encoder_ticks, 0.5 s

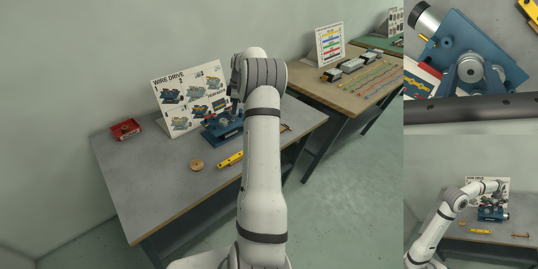R joints 18 45 68 0 67 -83, 694 -203 154, 0 0 -100, -91 42 0, 38. Torso joints 480. Base. Camera 4 130 696, 70 -18 -69, -24 -97 0
2251,2560,2819,2049,2812,1104,38,480,0,0,2048

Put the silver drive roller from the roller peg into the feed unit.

2251,2566,2831,2049,2794,1103,1,480,0,0,2048
